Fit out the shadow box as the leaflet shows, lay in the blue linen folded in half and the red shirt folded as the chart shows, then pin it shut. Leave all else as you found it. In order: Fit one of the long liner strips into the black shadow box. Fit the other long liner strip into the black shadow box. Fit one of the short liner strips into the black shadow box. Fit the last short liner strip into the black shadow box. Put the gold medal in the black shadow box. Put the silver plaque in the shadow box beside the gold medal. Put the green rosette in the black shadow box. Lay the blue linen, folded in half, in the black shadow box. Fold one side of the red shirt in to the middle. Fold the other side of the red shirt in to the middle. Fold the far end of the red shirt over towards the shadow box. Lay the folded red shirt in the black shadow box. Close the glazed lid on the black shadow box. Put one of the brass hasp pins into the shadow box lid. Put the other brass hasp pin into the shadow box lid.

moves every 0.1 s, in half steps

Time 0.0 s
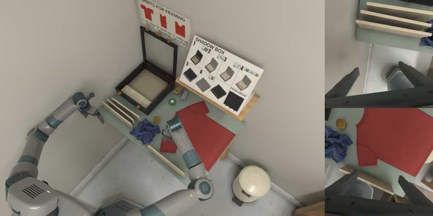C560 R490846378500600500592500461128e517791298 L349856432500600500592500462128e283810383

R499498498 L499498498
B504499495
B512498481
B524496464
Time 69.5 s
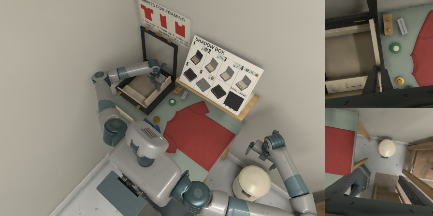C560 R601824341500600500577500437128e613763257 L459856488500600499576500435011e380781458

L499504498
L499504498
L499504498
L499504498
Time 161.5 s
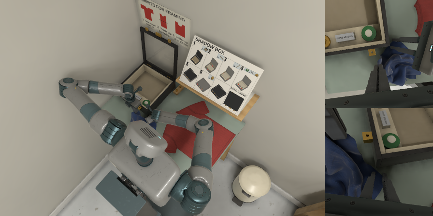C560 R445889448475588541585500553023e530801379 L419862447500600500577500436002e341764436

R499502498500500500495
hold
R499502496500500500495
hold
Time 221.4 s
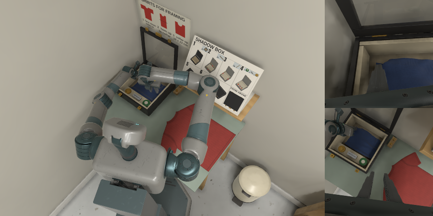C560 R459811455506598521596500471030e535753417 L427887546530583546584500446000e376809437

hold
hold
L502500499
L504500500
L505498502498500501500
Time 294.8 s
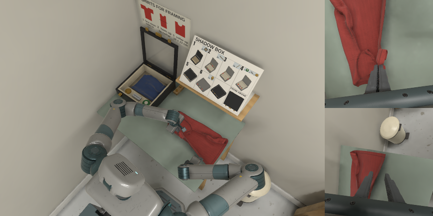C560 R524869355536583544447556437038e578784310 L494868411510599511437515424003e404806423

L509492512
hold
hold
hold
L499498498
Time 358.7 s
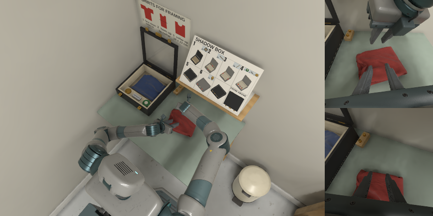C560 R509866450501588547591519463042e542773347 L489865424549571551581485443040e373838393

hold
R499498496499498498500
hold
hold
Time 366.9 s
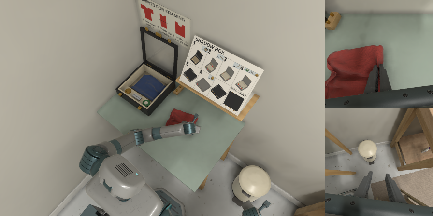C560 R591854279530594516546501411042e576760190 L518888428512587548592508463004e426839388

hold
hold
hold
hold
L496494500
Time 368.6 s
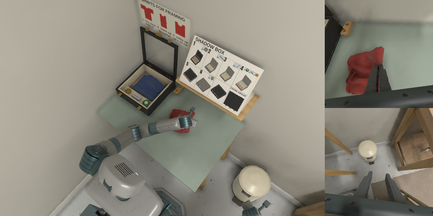C560 R591854280530594516546501411042e575761189 L512870431510587547593509463004e424836394

L477458507501500502500e494484519
L479460508e497484520
L481464507
L487476505
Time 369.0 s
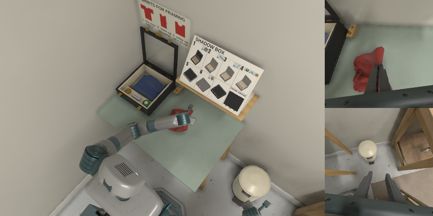C560 R591854280530594516546501411042e575761189 L508863432510587548592510463004e422834397

hold
hold
L497498499
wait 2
L492492501
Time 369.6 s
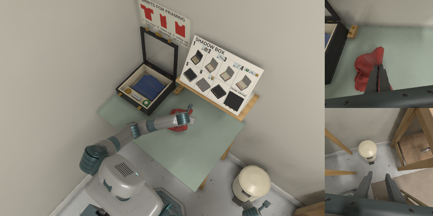C560 R591854280530594516546501411042e575761189 L508863432509587548592510463004e422833398

L484486504499500498500
L477480507499500496500
L473476508498502494500
L470472511
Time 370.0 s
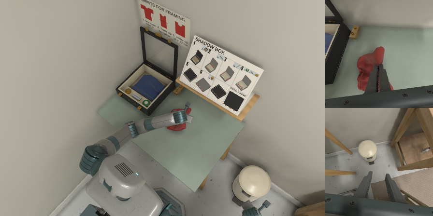C560 R591854280530594516546501411042e575761189 L505859433511588547592508462004e419833399

L468468512498502494500
L464466513
L463462514498502494500
L460460513498502494500
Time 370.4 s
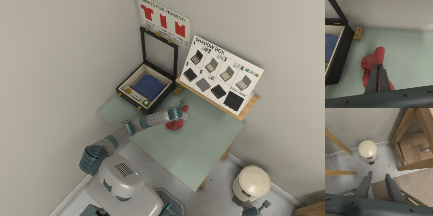C560 R591854280530594516546501411042e575761189 L499854436514588546592505461004e414832401

L459458516497502493500
L458458514497502493500
L456456514497502493500
L458456514498502494500
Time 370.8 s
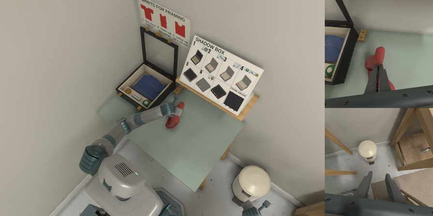C560 R591854280530594516546501411042e575761189 L492846438519588544592500460004e407831404

L460454513498504494500e466478524
L464452513498506494500e462466534
L464450513498506494500e454456541
L466452513498506494500e452448544
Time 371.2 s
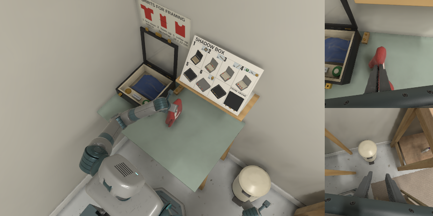C560 R591854280530594516546501411042e575761189 L486838441523588542590497457004e400826409

L468454510e452446544
L469456509496504495500e452444542
L471460509496504495500e452444537
L473462508496504495500e453444533
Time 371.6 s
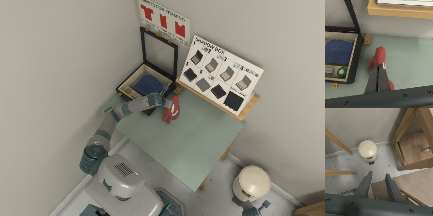C560 R591854280530594516546501411042e575761189 L481831443526588541589494455004e392816417

L475466507499504496500e456446530
L479470506499504496500e462452525
L481476507e468462518
L488484502
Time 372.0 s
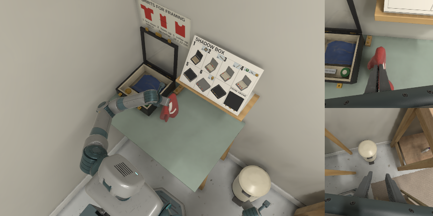C560 R591854280530594516546501411042e575760189 L478826444528587539588493454004e385808421

L492490501499502498500
hold
hold
hold
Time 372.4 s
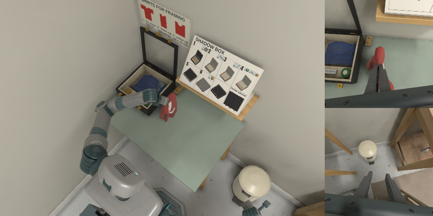C560 R591854280530594516546501411042e575760189 L478826444529587539588492453004e383806422

hold
hold
hold
hold
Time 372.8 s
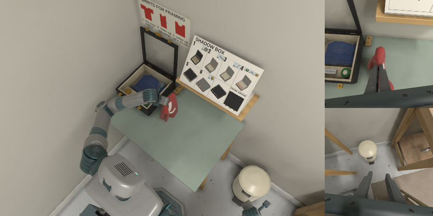C560 R591854280530594516546501411042e575760189 L478826444529587539588492453004e383806422

hold
hold
hold
hold
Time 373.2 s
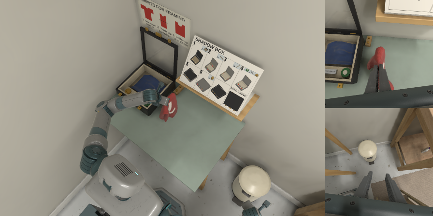C560 R591854280530594516546501411042e575760189 L478826444529587539588492453004e383806422

hold
hold
L506492498500504500500
L512486498500510500500
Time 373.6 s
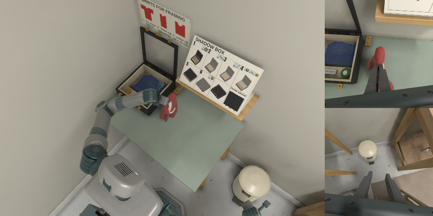C560 R591854280530594516546501411042e575760189 L478825444529587539587492452004e383806422

L520478497500514500500
L524474495500518500500
L529470493503522501500
L531468492503524501500
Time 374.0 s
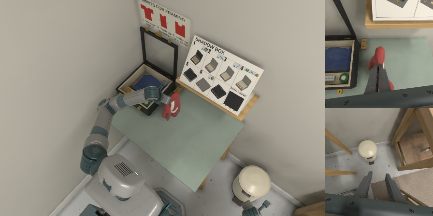C560 R591854280530594516546501411042e575760189 L483821443533587536581493442004e387804423

L534466494503524501500
L534464494500524500500
L534466494500522500500
L529470493500522500500
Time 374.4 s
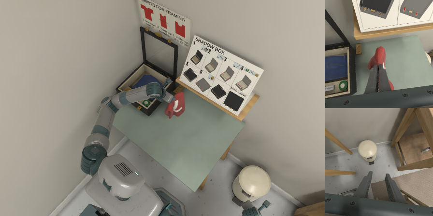C560 R591854280530594516546501411042e575760189 L489815442537588531573494432004e392801425

L524474495503518501500
L519478495503516501500
hold
hold
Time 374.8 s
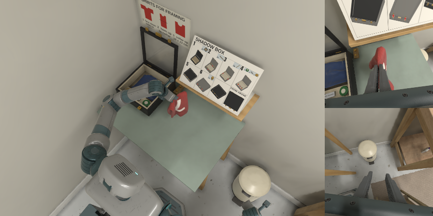C560 R591854280530594516546501411042e575760189 L493812442538588529567495426004e395798427

L497496499
hold
hold
L497498499 B501500501
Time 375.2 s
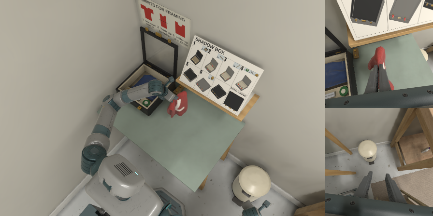C560 R591854280530594516546501411042e575760189 L493812442539588529567495426004e395798427

B505501509
B514503523
B523506539
L497504510497502499500 B532509552
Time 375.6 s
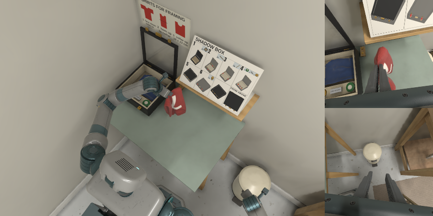C560 R594854299528594519553501415042e583760204 L482812452536587533573496432004e388798429

B538511562
B541512568
R496496500499500498500 B541512570
B539511567
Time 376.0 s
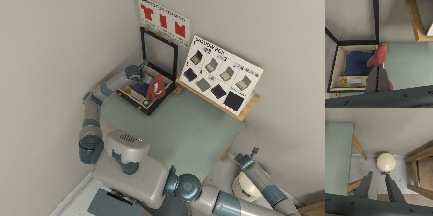C560 R592854350524594523569500428042e601760252 L451812477529588538585495447004e364798434

B534509560
B528508548
L500496494501498502500 B520505534
B510503518
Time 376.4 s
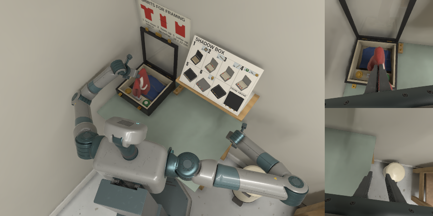C560 R585854380522594526578500437042e607760289 L429813488524588541591495459004e346798434

hold
hold
hold
hold
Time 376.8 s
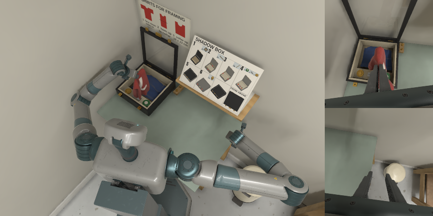C560 R585854379521594527578500437042e607760291 L429812487523588542591496459004e346798434

hold
hold
hold
hold
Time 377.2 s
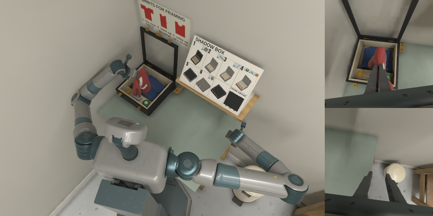C560 R585854380521594527578500438042e607760292 L429812488523588542591495459004e346798434

hold
hold
hold
hold
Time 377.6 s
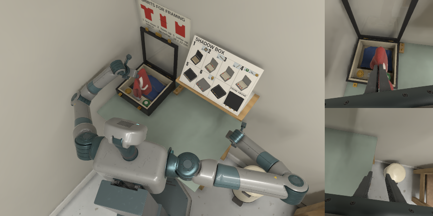C560 R585854380521594527578500438042e607760292 L429812488523588542591495459004e346798434

hold
hold
hold
hold
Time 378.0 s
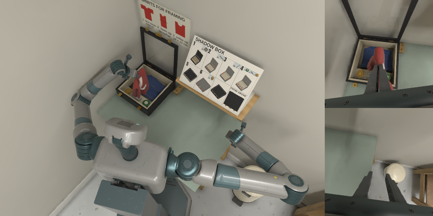C560 R585854380521594527578500438042e607760292 L429812488523588542591495459004e346798434

hold
hold
hold
hold
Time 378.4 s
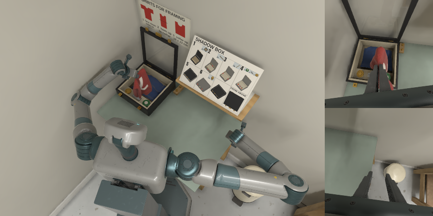C560 R585854380521594527578500438042e607760292 L429812488523588542591495459004e346798434

hold
hold
hold
hold
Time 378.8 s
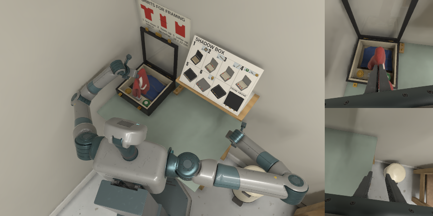C560 R585854380521594527578500438042e607760292 L429812488523588542591495459004e346798434

hold
hold
hold
hold
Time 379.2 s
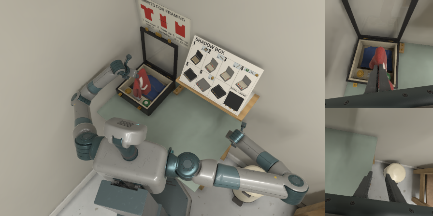C560 R585854380521594527578500438042e607760292 L429812488523588542591495459004e346798434

hold
hold
hold
hold
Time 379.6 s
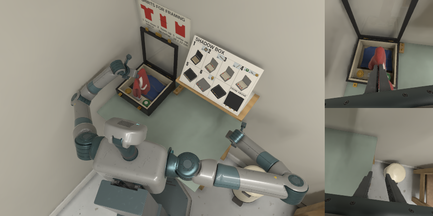C560 R585854380521594527578500438042e607760292 L429812488523588542591495459004e346798434

hold
hold
hold
hold
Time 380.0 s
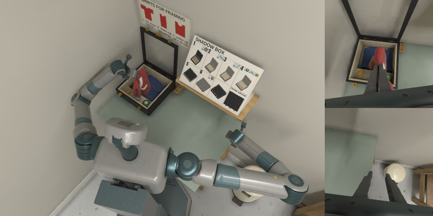C560 R585854380521594527578500438042e607760292 L429812488523588542591495459004e346798434

hold
hold
hold
hold
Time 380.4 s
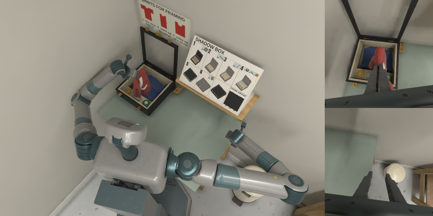C560 R585854380521594527578500438042e607760292 L429812488523588542591495459004e346798434

hold
hold
hold
hold
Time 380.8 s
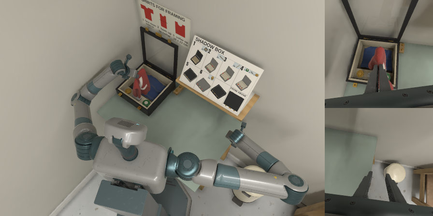C560 R585854380521594527578500438042e607760292 L429812488523588542591495459004e346798434

hold
L499498498
L514498497499502498500
L532496494498506494500
L547496493497508493500
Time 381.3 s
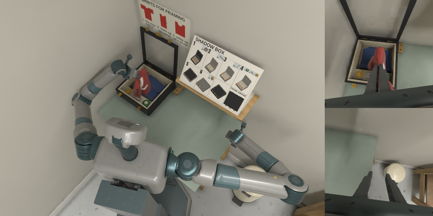C560 R585854380521594527578500438042e607760292 L431812487525588541591494458004e347798435

L553496493497508493500
L555496492497508493500
L555496492497510493500
L557496491496510491500
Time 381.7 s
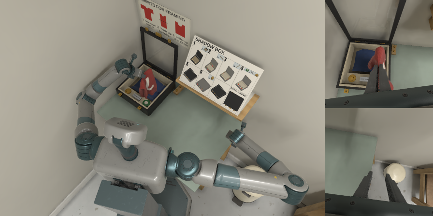C560 R585854380521594527578500438042e607760292 L441812486530588538588490453004e354799437

L559496493496510491500
L563496491496510491500
L563496491496510491500
L563498491495510491500
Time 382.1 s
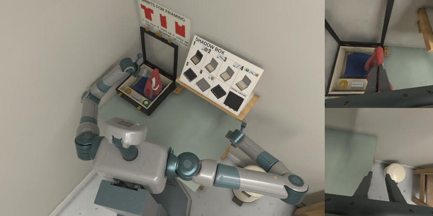C560 R585854380521594527578500438042e607760292 L452812485537587533584484448004e361800439

L563498491494510489500
L562500494495510491500
L564502493496510491500
L562504496497510493500
